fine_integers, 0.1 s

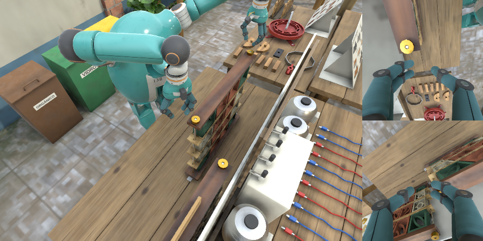R 497 -212 509, 0 -1 -100, 26 97 -1, 33, tips 0 -26 145, 12 25 146, -12 25 146. L 407 316 505, 1 0 -100, -100 1 -1, 34, tips 0 26 145, 12 -25 147, -12 -25 146. Base. Camera 839 -498 1049, -46 40 -80, 68 73 -3
49723,-21228,50939,-4070,-31141,108,3331,0,-2563,14508,1151,2485,14641,-1152,2471,14640,40739,31605,50505,-22094,22264,-59,3371,0,2571,14486,1151,-2538,14709,-1152,-2482,14639,0,0,0

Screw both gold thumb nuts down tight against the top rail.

45756,-24862,50239,-4075,-31092,122,3428,0,-2575,14505,1151,2529,14650,-1151,2482,14634,37316,35024,48505,-22950,21379,-56,3391,0,2586,14483,1152,-2550,14703,-1152,-2501,14634,5,-18,1
